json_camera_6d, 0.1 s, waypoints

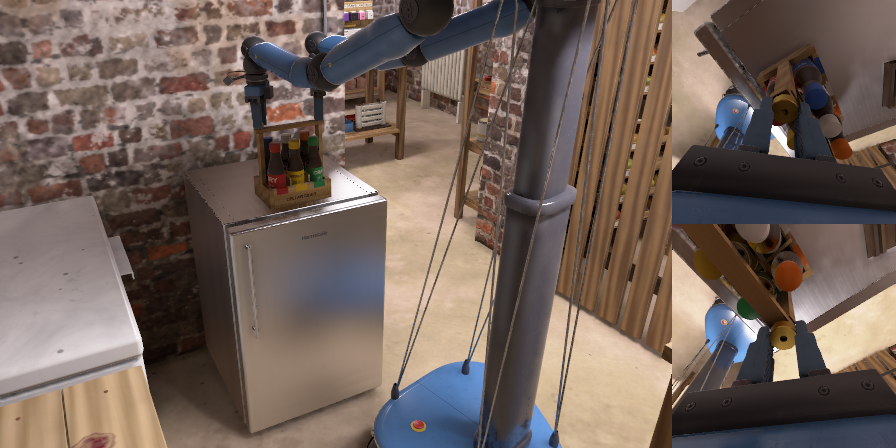R -56 -354 1889, 1 90 44, -2 -44 90, 27. L -236 -314 1805, 2 90 44, 23 -43 88, 27. Base. Camera 1626, -1 -90 -44
{"right": {"position": [-0.056, -0.354, 1.889], "rotation": [-1.000, 0.023, -0.014, -0.023, -0.440, 0.898], "gripper": 0.027}, "left": {"position": [-0.236, -0.314, 1.805], "rotation": [-0.974, -0.084, 0.212, 0.227, -0.427, 0.875], "gripper": 0.027}, "base": [0.000, 0.000, 0.000]}

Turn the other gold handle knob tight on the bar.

{"right": {"position": [-0.056, -0.355, 1.890], "rotation": [-0.999, 0.000, 0.032, 0.029, -0.441, 0.897], "gripper": 0.019}, "left": {"position": [-0.238, -0.314, 1.805], "rotation": [-0.964, -0.104, 0.244, 0.265, -0.425, 0.866], "gripper": 0.019}, "base": [0.000, 0.001, 0.000]}
